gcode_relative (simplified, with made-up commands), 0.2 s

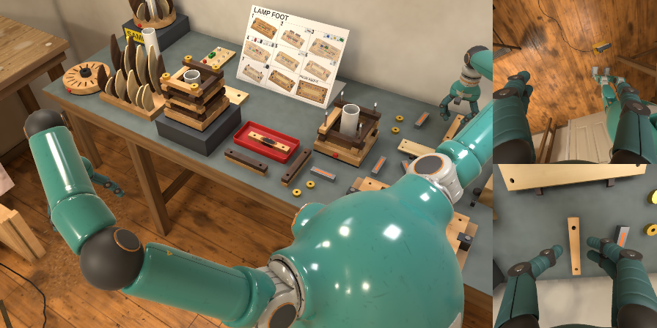R 298 -718 97, -1 1 -100, 93 37 -1, 36, tips 0 -27 145, 12 25 146, -12 26 146. L 401 457 358, 0 -1 -100, 0 -100 1, 126, tips 0 75 145, 12 -74 147, -12 -74 147. Base. Camera -316 449 1112, 60 -34 -73, -53 -84 -5

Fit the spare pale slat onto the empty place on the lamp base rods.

T1 G91 G1 X-0.3 Y0.0 Z-24.0 A-0.2 B-0.4 C-0.8 S35.3
